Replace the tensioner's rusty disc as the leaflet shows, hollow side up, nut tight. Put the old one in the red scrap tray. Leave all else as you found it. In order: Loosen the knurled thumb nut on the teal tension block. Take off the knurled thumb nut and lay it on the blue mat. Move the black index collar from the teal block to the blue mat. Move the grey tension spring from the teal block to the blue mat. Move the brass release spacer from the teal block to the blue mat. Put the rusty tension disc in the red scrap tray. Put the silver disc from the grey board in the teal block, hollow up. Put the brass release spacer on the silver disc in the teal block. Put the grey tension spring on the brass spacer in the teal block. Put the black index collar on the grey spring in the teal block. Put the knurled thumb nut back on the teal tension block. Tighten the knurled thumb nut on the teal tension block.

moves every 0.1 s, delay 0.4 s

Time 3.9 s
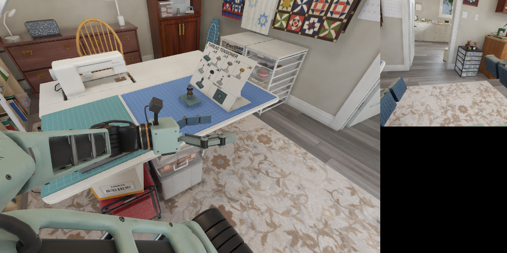C542 R520580337596508526527463411138e462522249

hold
B501499501
B502495503
B505490507
B508486510
B510482513
B512478516
B514474519
B516471521
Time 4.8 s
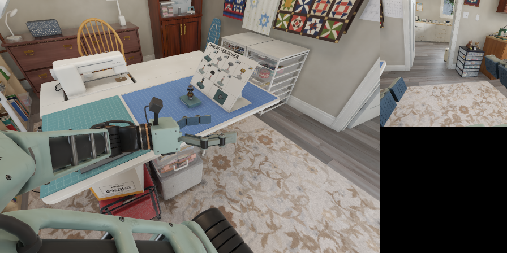C542 R520580337596508526527463411138e462522249

B517469523
B518466524
B519465525
B520464526
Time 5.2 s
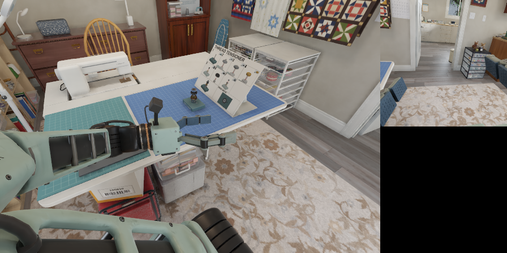C542 R520580337596508526527463411138e462522249

B520464526
B520464526
B519465526
B519466525
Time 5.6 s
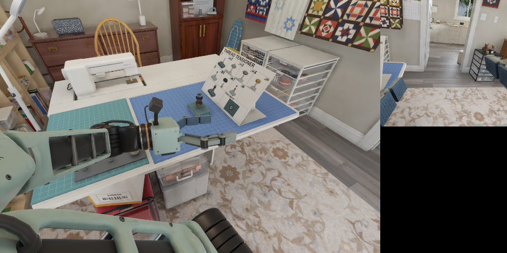C542 R520580337596508526527463411138e462522249

B518468524
B516470522
B514474519
B513477517
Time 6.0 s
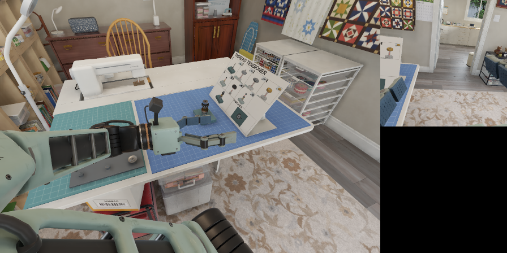C542 R520580337596508526527463411138e462522249

B511480514
B508484511
B506489508
B503494505
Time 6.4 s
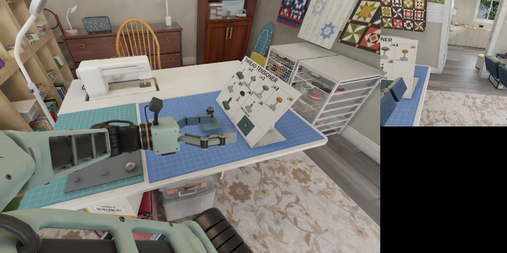C542 R520580337596508526527463411138e462522249

hold
hold
hold
hold
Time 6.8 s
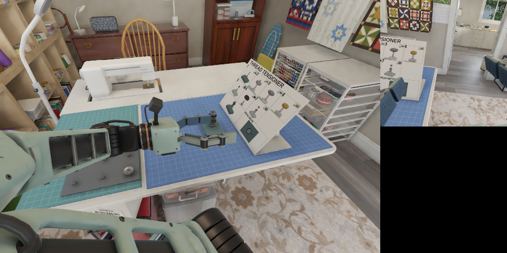C542 R520580337596508526527463411138e462522249

hold
Re508493507
Re518485516
Re524481522
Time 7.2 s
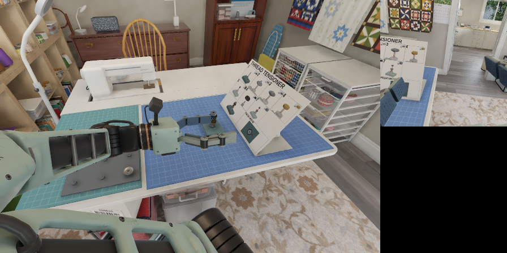C542 R520580337596508526527463411138e462522249

Re524483523
Re523485523
Re521488523
R500501500e519490522
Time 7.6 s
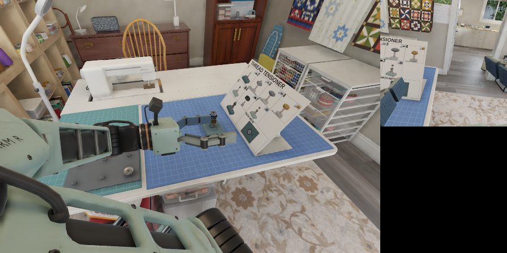C542 R520580337596508526528463411138e466519252

Re518493521
R501500500499500500460e517494518
R504499500499501504460e533490518
R508498499498501508460e556488523
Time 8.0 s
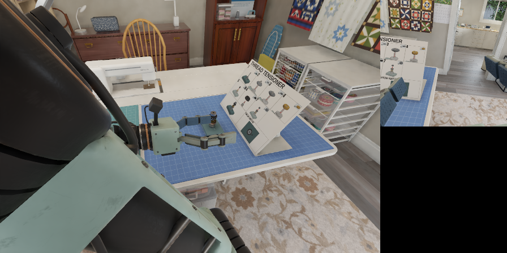C542 R520581337596508527528463411138e477512262

R512498500497500512463e577490530
R514498501497501514500e583498531
R515497504497502515500e579507526
R513499507497502516500e568513517
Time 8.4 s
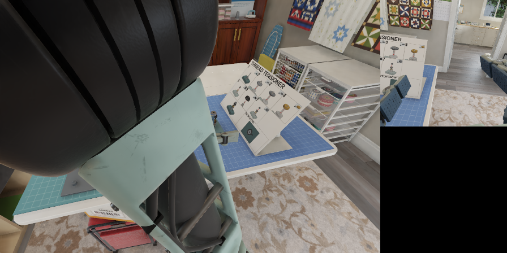C542 R521580336596513526529463412120e488508270

R512501510497503517500e549512502
R511502513497503517500e535510493
R510503517498504517500e527508492
R508504520499504517500e518506493
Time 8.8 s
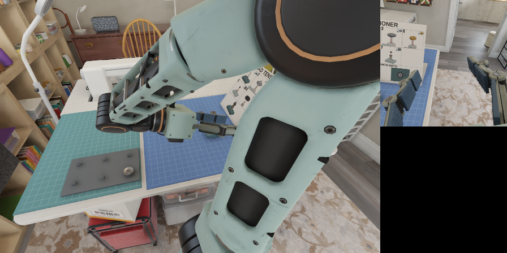C542 R527579338590536524536467413090e524507283

R506506524499504517500e514505497
R505507527499505517500
R504509531500505517500
R503510533500505517500
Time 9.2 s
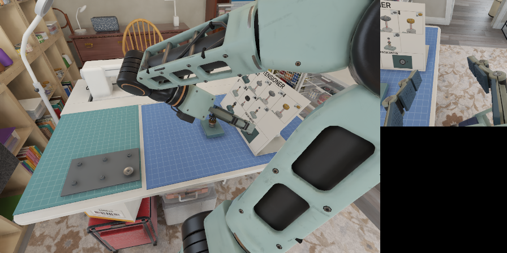C542 R531580344579559517539474412090e543512283

R501511535500506516500
R499512539501507516500
R498513542501507516500
R498514545501507517500
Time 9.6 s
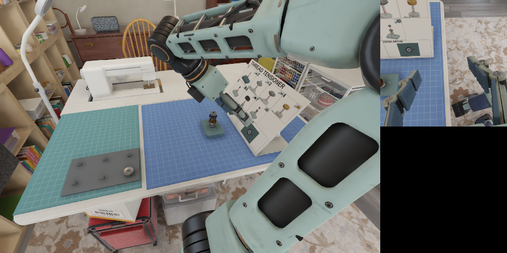C542 R534583356561578510538482409090e547514284

R496515547502507516500e515523538
R494517550502508516500e514528542
R494518551502509515500e509529543
R493517550502509514500e505530542
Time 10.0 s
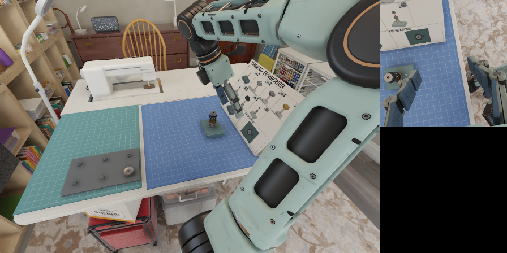C542 R533589374541591503530490405090e549517295

R492517551502509513500e500532542
R491519551502509512500e495533541
R492524541502507510500
R495532528501504507500
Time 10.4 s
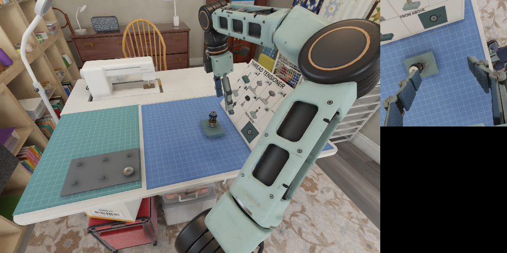C542 R531596395519598500519497402090e555529313

R497532515501502503500
R498525506
R499515501502507500500
R500506500501518500500
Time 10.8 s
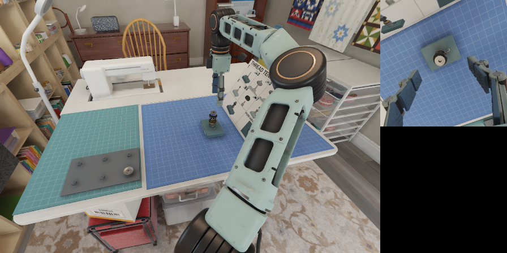C542 R528606415502600499507499400090e553543331

R499500499501531501500e499495498
R499499500501544501500
R501499500501550500500
R500499500501552500500e493491498
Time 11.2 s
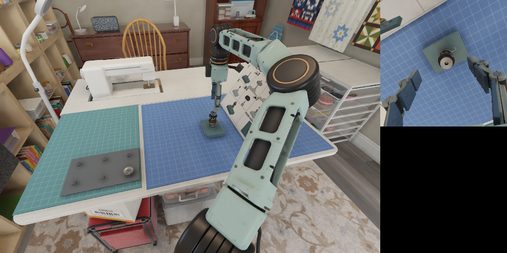C542 R528615417500600500497500400090e554547334

R499499500501553501500
R500500500501553501500
R500500500500553500500e491492498
R500500500500553501500
